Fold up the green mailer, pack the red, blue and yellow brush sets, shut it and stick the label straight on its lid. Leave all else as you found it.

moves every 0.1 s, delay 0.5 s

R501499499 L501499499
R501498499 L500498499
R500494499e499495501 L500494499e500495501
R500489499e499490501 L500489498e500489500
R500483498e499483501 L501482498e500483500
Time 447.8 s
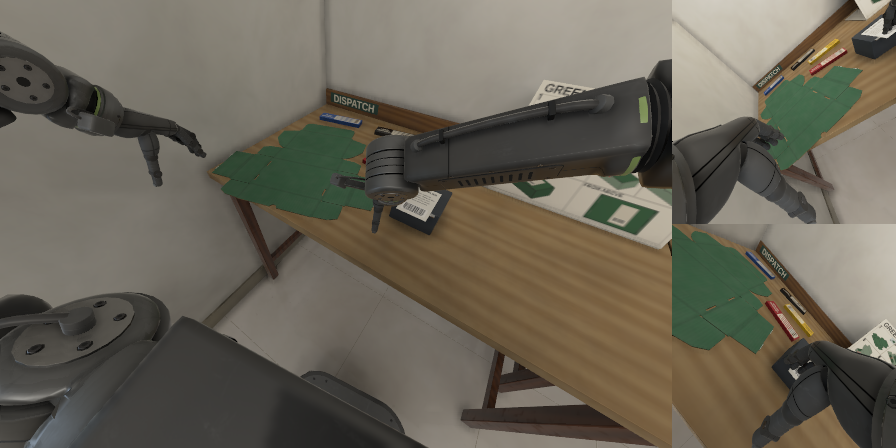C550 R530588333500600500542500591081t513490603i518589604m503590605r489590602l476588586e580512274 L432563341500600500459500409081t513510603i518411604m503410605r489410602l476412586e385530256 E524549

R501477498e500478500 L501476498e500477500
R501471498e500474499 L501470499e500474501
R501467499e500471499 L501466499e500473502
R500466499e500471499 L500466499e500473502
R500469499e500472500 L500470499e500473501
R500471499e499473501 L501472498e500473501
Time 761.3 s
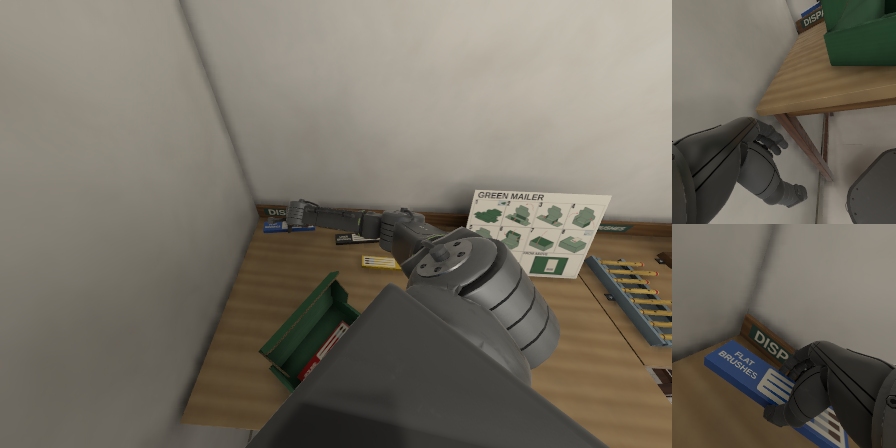C549 R464658388475597504489493599040t512513604i518566605m503565605r490565602l477564592e545600331 L448677212515598510558500418050t513492605i518429605m503430605r489429602l477427592e459589129 E454549

B443469483
B442469482
B444470483
B448471484
B453474485
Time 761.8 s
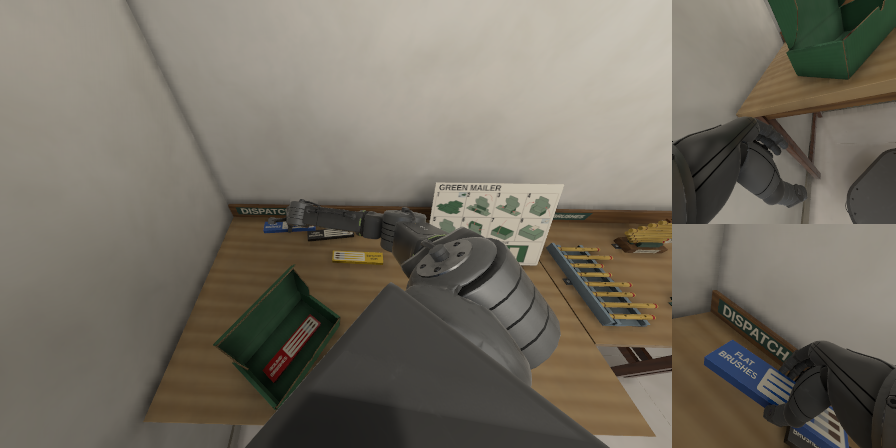C549 R463657388475597504489493599040t512513604i518566605m503565605r490565602l477564592e544600331 L448677212514598510558500418050t513492605i518429605m503430605r489429602l477427592e458589129 E454549

B460478487
B468483490
B478488493
B488493496
hold
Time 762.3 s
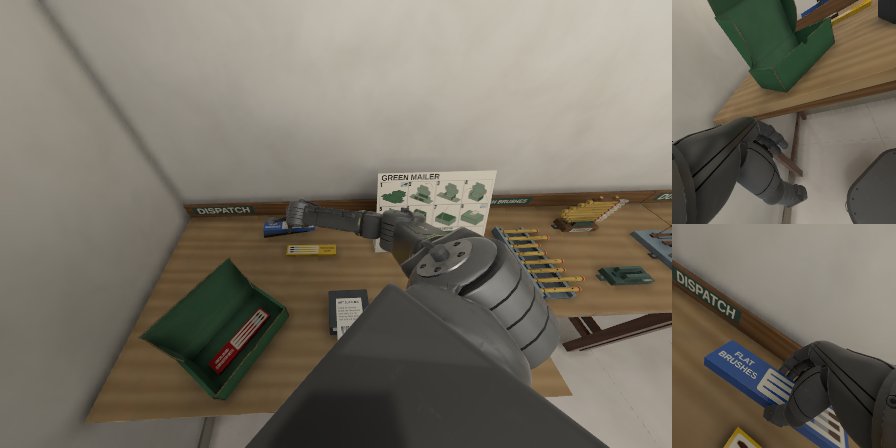C549 R463657389475597504489493599040t512513604i518566605m503565605r490565602l477564592e543600332 L447677213514598510558500418050t513492605i518429605m503430605r489429602l477427592e456589129 E454549

hold
hold
hold
hold
hold
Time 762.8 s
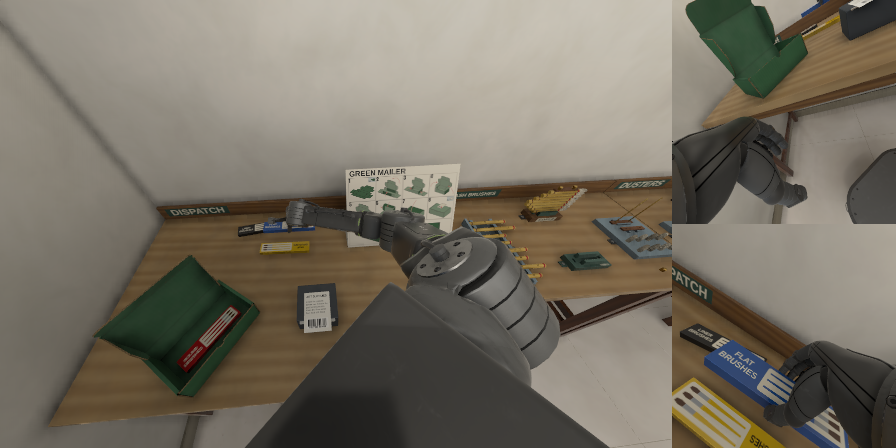C549 R462657389475597504489493599040t512513604i518566605m503565605r490565602l477564592e542600332 L447677213514599510558501418050t513492605i518429605m503430605r489429602l477427592e455589130 E454549

hold
Rt499512498m501495499l499499500
hold
hold
hold
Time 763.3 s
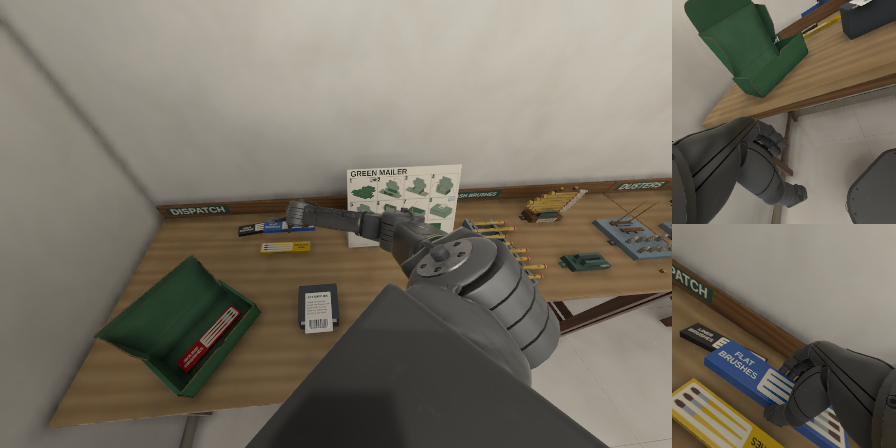C549 R463657389475597504489493599040t512513604i518566605m503565605r490565602l477564592e544600331 L448677212514598510558500418050t513492605i518429605m503430605r489429602l477427592e457589129 E454549

E502500
E517500
E545500
E576500
Rt499513498l501498500 E597500
E597500
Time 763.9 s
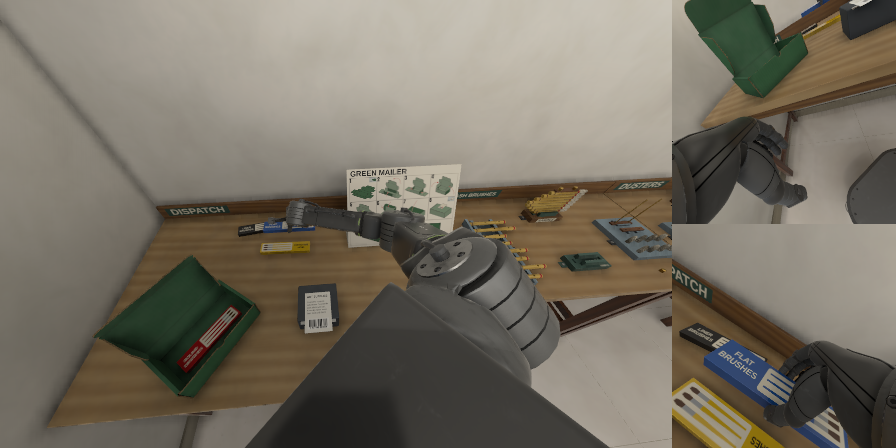C549 R463657389475597504489493599040t512512604i518566605m504565605r490565602l476564592e544600332 L447677212514598510558500418050t513492605i518429605m503430605r489429602l477427592e457589129 E454549

E575500
hold
hold
hold
hold
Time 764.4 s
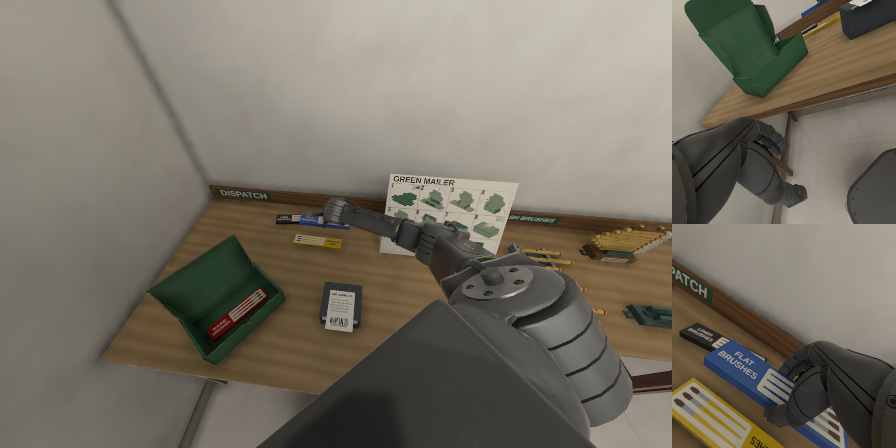C549 R505657394477597510515493599040t512512604i518566605m504565605r490565602l476564592e568600318 L445677228516598506534500406050t513492605i518429605m503430605r489429602l477427592e432589145 E469549

hold
hold
hold
R485495483500496500500
R469492468500491500500
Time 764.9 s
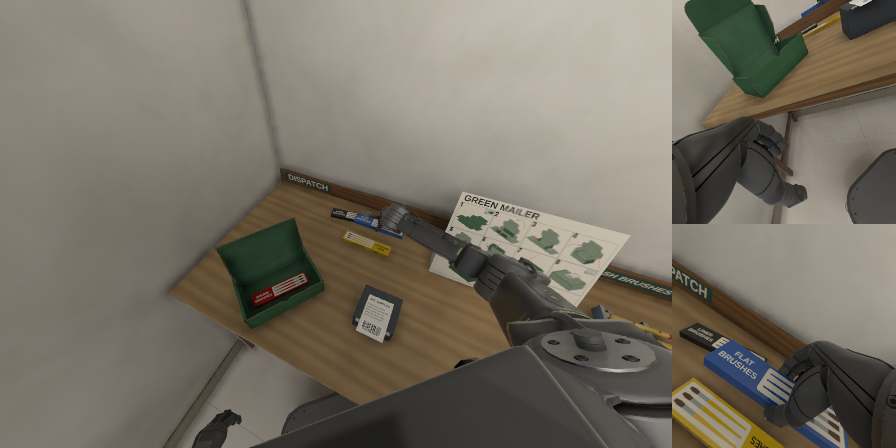C549 R547657388480597516540493591040t512512604i518566605m504565605r490565602l477564592e589600298 L446677243517598502509500400050t513492605i518429605m503430605r489429602l477427592e413589166 E484549

R458489453500487500500
R455488446500484500500
R456488442500482500500e514501487
R458490440500481500500e514500488
R461490439499480500500
R461491437499479501500
R462492437499478501500
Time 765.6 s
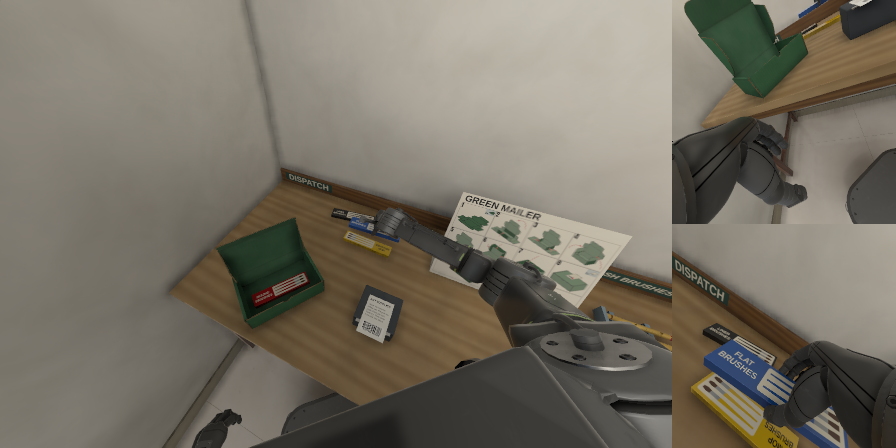C549 R540656381480597515534493594040t512512604i518566605m504565605r490565602l477564592e591601296 L446677243517598502509500400050t513492605i518429605m503430605r489429602l477427592e412589166 E484549

R460492437499477501500
R458494439499476500500
R454495443500476500500e492507499
R448497449500477500500e482511504
R443499456500478501500
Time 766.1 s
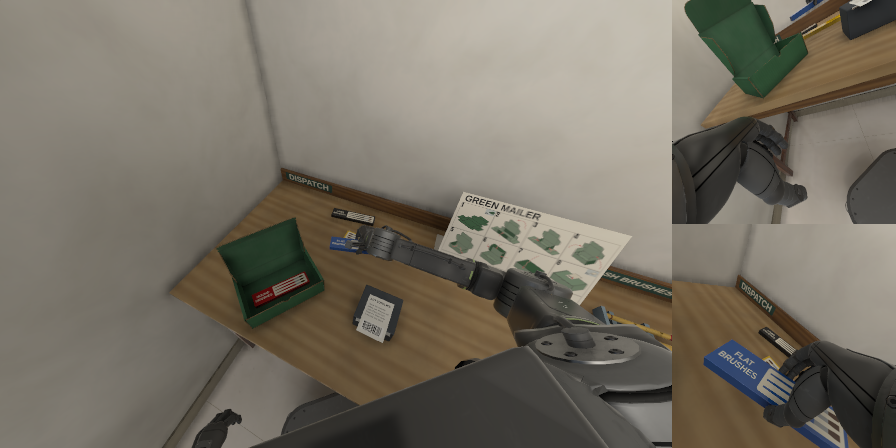C549 R523652358477597510509492599040t512512604i518566605m504565605r490565602l477564592e596601291 L446677243517598502509500400050t513492605i518429605m503430605r489429602l477427592e412589167 E484549

R437501467499480501500
R433503478499482500500
R430505491500486500500
R428506501500489500500e437511518
R429507510500492500500e434506517
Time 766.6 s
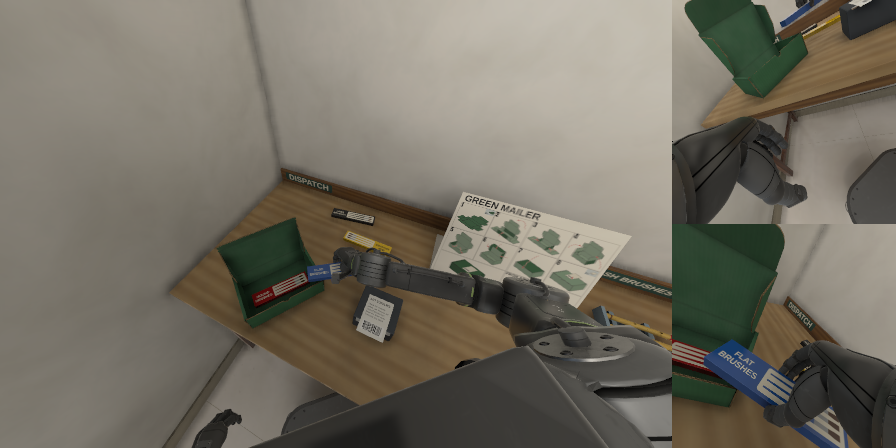C549 R506650335475597502478492597040t512512604i518566605m504565605r490565602l477564592e594604289 L446677243517598502509500400050t513492605i518429605m503430605r489429602l477427592e412589167 E484549

R434506515e436501515
R452504512500497501500
hold
hold
hold
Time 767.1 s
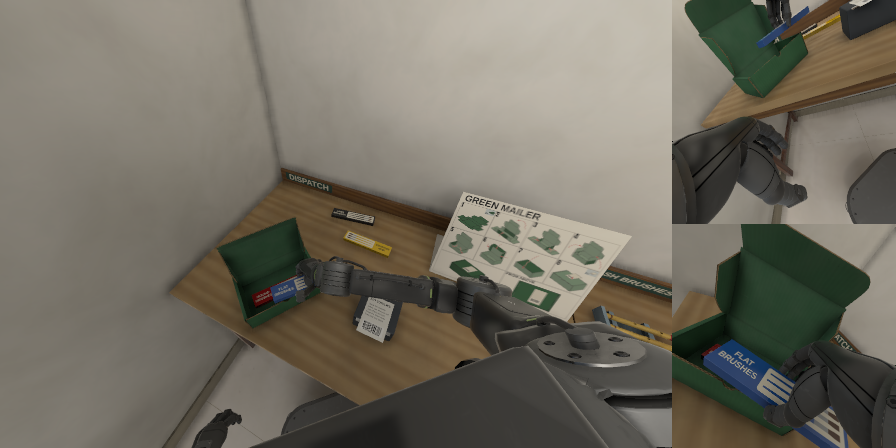C549 R479651327476597495456493590040t512512604i518566605m504565605r490565602l477564592e575611294 L446677243517598502509500400050t513492605i518429605m503430605r489429602l477427592e413589167 E484549

R501499500
hold
R500502501
R498516504
R496532508
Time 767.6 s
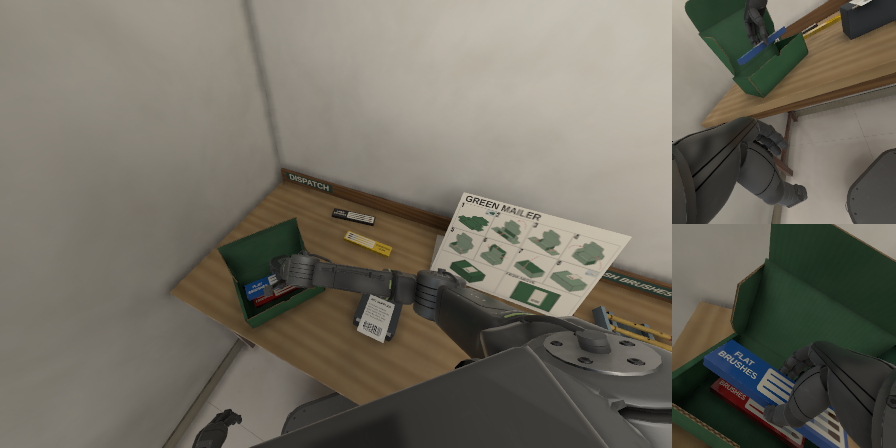C549 R462653331476597494452493587040t512512604i518566605m504565605r490565602l477564592e559611298 L446677243517598502509500400050t513492605i518429605m503430605r489429602l477427592e413589167 E484549

R495543510
R496547510
R497543507
R499535505
R500522502
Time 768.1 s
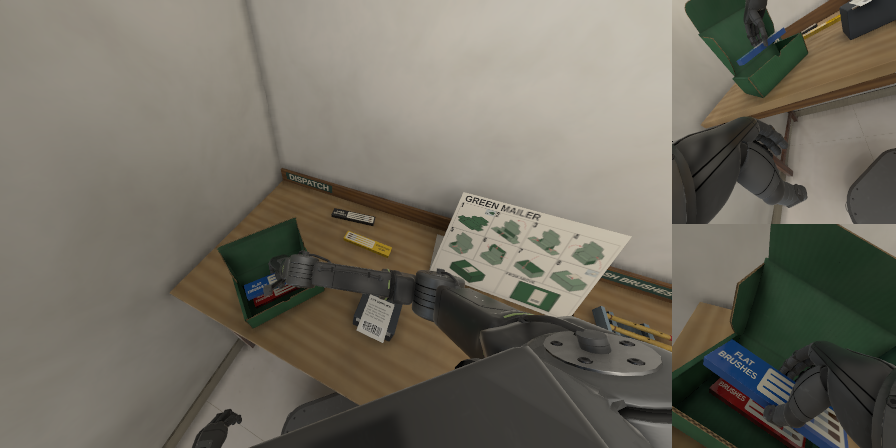C549 R461655332475597494452493587040t512512604i518566605m504565605r490565602l477564592e558611298 L446677243517598502509500400050t513492605i518429605m503430605r489429602l477427592e413589167 E484549

hold
R501504500
hold
hold
hold
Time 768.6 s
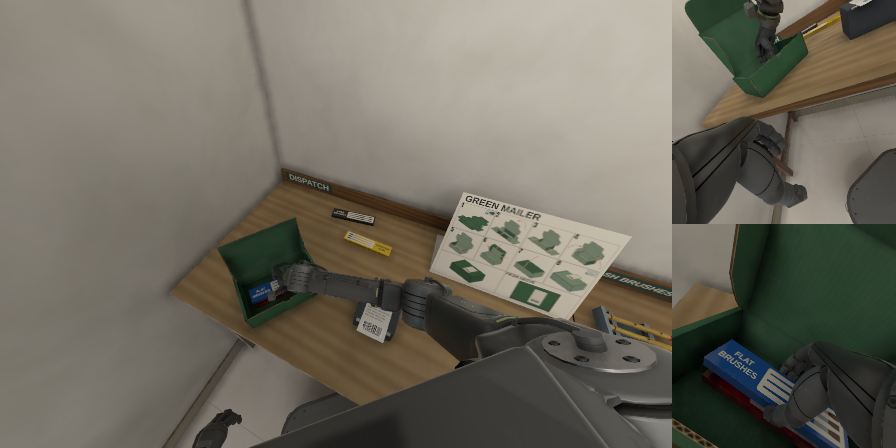C549 R459672336476597494452493587040t512512604i518566605m504565605r490565602l477564592e552614294 L446677243517598502509500400050t513492605i518429605m503430605r489429602l477427592e413589167 E484549

Rt500509499i500497500m500496500r499500500l501499500
Rt500503500i500499500m500499500r499500500
Rt500499500i500501500m500501500r500501500l500501500
Rt500499500i500501500m500501500r501501500
Rt500498500i500502500m500502500r501502500l499502500
Rt500498500i500503500m500503500r500503500l500503500
Rt500495500i500506500m500506500r500507500l500508500
Rt500493500i500507500m500509500r500509500l500510500
hold
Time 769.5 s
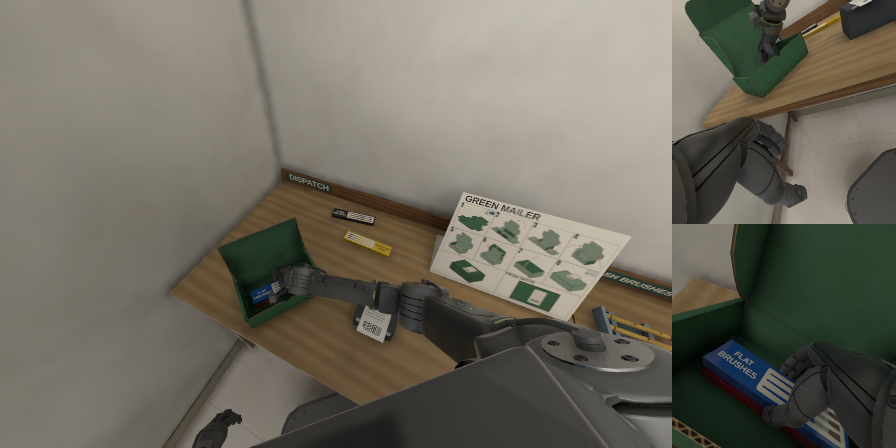C549 R459674336475597494452493587044t513510605i518567605m504566606r490566602l477565591e550615294 L446677243517598502509500400050t513492605i518429605m503430605r489429602l477427592e413589167 E484549

hold
Rl500502499
hold
hold
hold
R503477496t500495500i500506500m500505500r500506500l499506498e511496507
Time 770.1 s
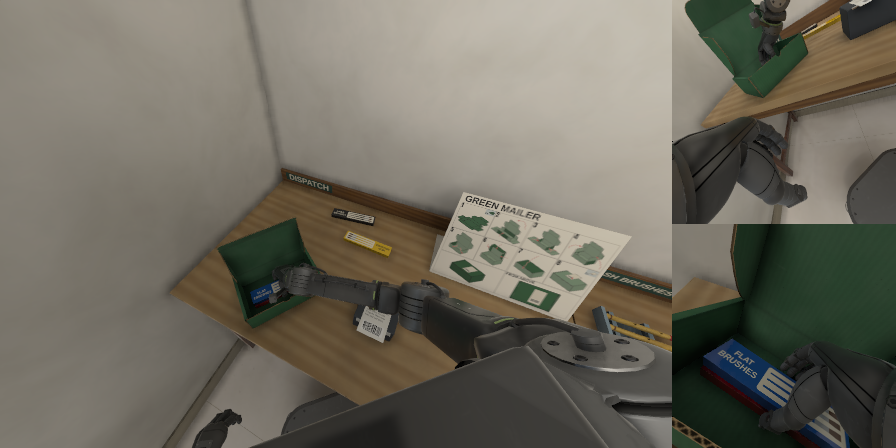C549 R459675336475597494452493587060t513503605i518575605m504576606r490575602l477576591e550615294 L446677243517598502509500400050t513492605i518429605m503430605r489429602l477427592e413589167 E484549

R507456491e520493511
R514444487l499506498e529492512
R524446483500501500500e534492508
R539458480500502499500
R553469478500504499500
R563478481500506499500
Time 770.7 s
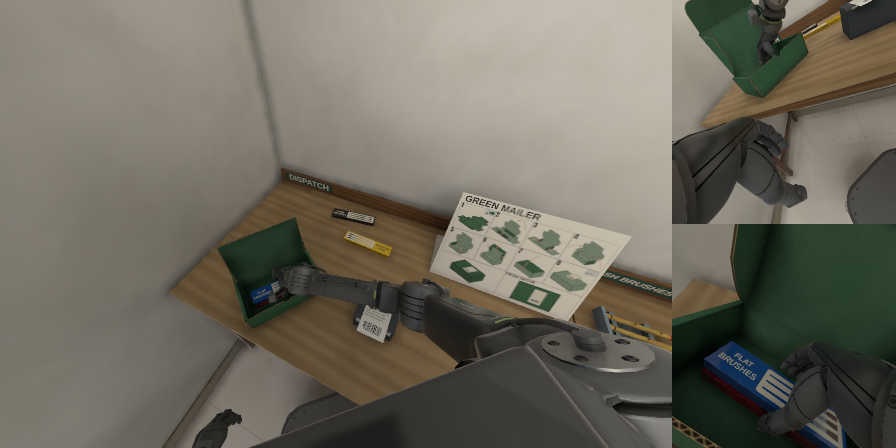C549 R459671336475597494452493587065t513500605i518578605m504578606r490579602l477577591e551614294 L446677243518598502509500400050t513492605i518429605m503430605r489429602l477427592e413589167 E484549

R568482487500508499500
R570485498500510498500e559485489
R569487510500513498500e554480492
R564490525500516498500
R558493538500518498500
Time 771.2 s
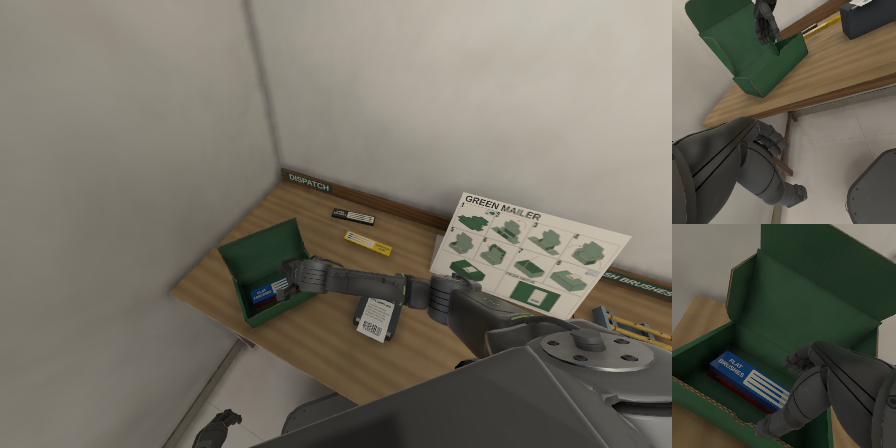C549 R474653328476597496456493589071t513498605i518581605m504581606r490581602l476581589e571612295 L446677243518598502509500400050t513492605i518429605m503430605r489429602l477427592e413589167 E484549

R550498548500520498500
R544501555500521498500
R539505559500522498500
R536507561500523499500
R535510561501524499500e489499511
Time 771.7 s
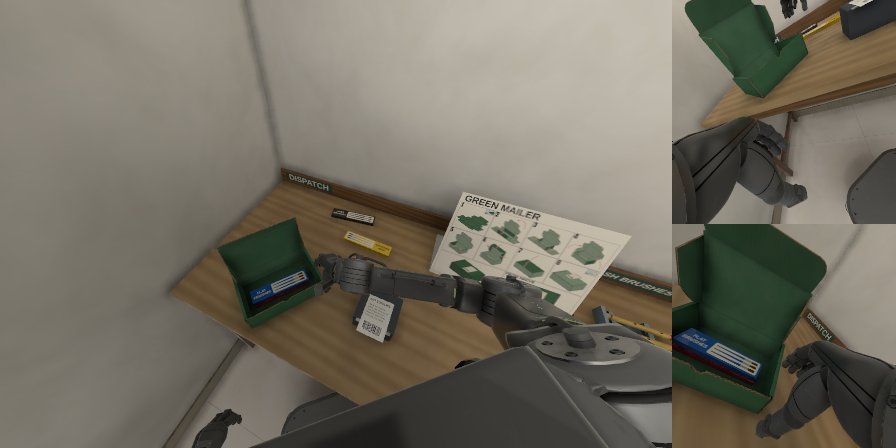C549 R498648331477597500470493595071t513498605i518581605m504581606r490581602l476581589e588607291 L446677243517598502509500400050t513492605i518429605m503430605r489429602l477427592e412589167 E484549

R534513560501525498500e484500512
R534515556501525498500
R535517553501525498500
R536518548501525498500
R537521542501525498500
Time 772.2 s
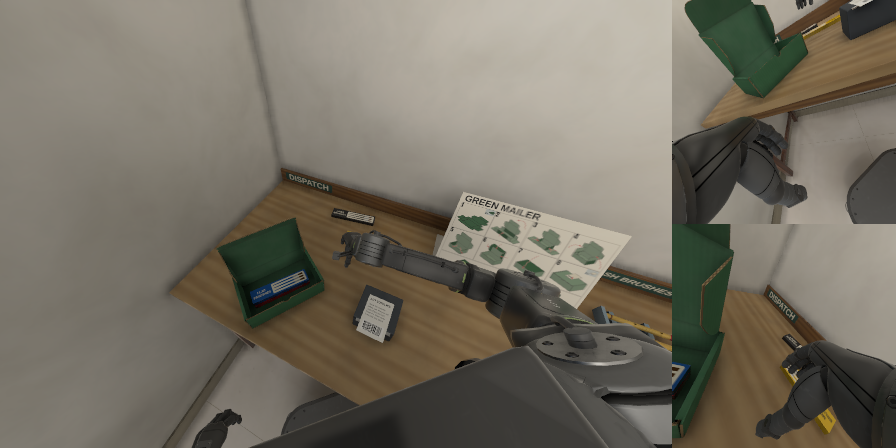C549 R515650354480598505498494600071t513498605i518581605m504581606r490582602l476581589e592603292 L446677243517598502509500400050t513492605i518429605m503430605r489429602l477427592e413589167 E484549

R531527532501521498500
R523534521500515499500
R514528511500509499500
hold
hold
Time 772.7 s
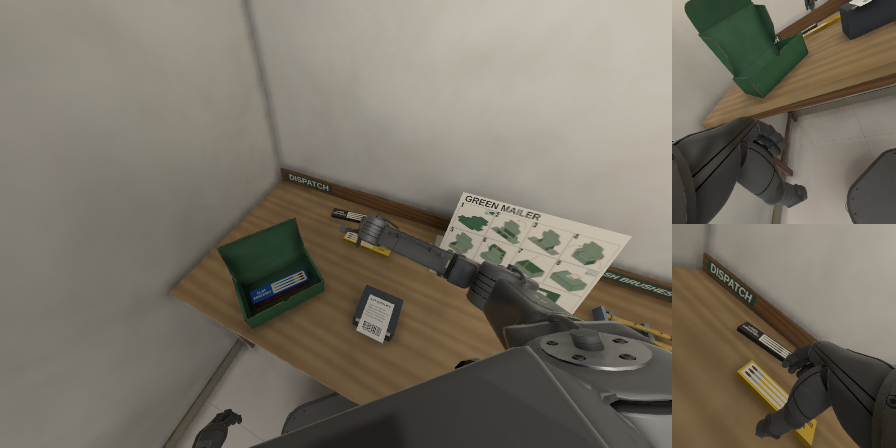C549 R529656375485598512532494595071t513498605i518581605m504581606r490582602l476581589e585604297 L446677243517598502509500400050t513492605i518429605m503430605r489429602l477427592e413589166 E484549

hold
hold
hold
R500510499
R501521498
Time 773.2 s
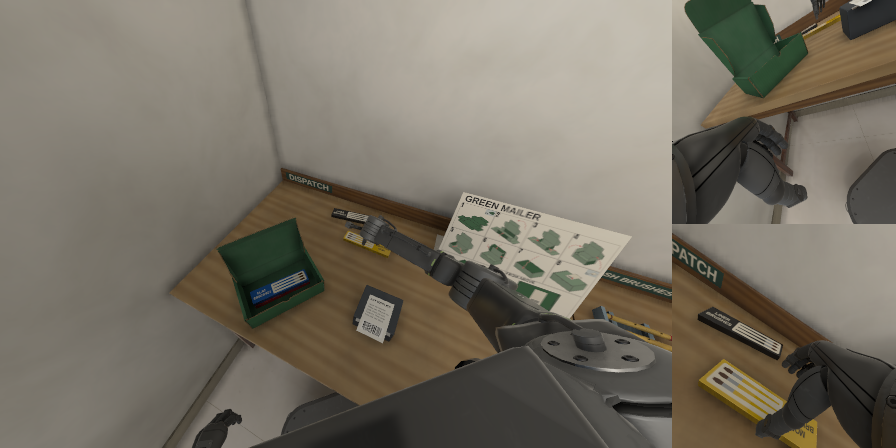C549 R537666383488598514547494588071t513498605i518581605m504581606r490582602l476581589e578606298 L446677243517598502509500400050t513492605i518429605m503430605r489429602l477427592e413589166 E484549

R501526498
R501525498e491504500
R500523498
R501520499
R500514499
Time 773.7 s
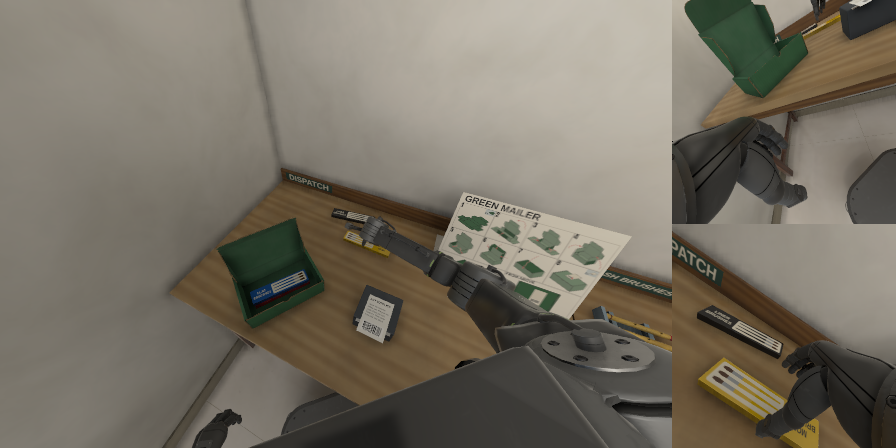C549 R537668383488598514547493588071t513498605i518581605m504581606r490582602l476581589e577606298 L446677243517598502509500400050t513492605i518429605m503430605r489429602l477427592e413589166 E484549

R500507499
hold
hold
hold
Rt500503500i500497500m500498500r500497500l500498501
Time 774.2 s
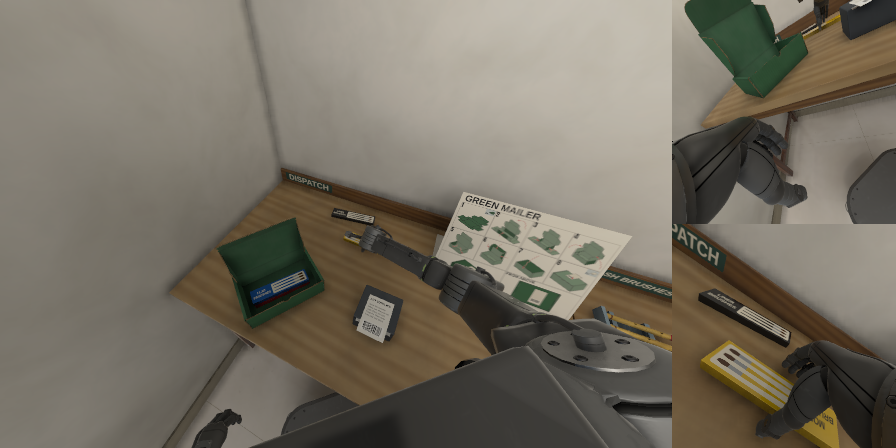C549 R537678382488598514547493588071t513498605i518581605m504581606r490582602l476581589e573608298 L446677243517598502509500400050t513492605i518429605m503430605r489429602l477427592e413589166 E484549

Rt500508500i500491500m500492500r500491500l500493502
Rt500512500i500488500m500489500r500488500l500489502
Rt500511500i500488500m500488500r500488500l500490501
Rt500511500i500489500m500488500r500489500l500494500
Rt500509500i500495500m500495500r500495500l500494500
Rt500498500i499500500m500495500r500495500l500495500
Rt500503499i499499499m500500499r500499500l500495500
